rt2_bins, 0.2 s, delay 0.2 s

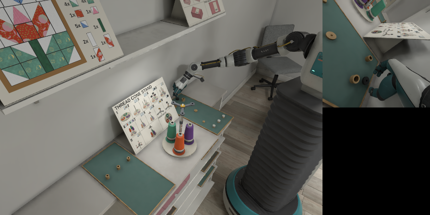R 390 -685 63, 13 -32 -94, 93 37 0, 40, tips 15 20 124, 23 75 125, 6 74 125, -10 40 66, -21 39 59. Base. Camera 1169 392 941, -40 -68 -61, -86 50 1

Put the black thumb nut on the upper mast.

0 128 129 122 128 128 128 149 128 128 128 128 128 128 128 128 128 128 128 128 128 128 128 128 128 128
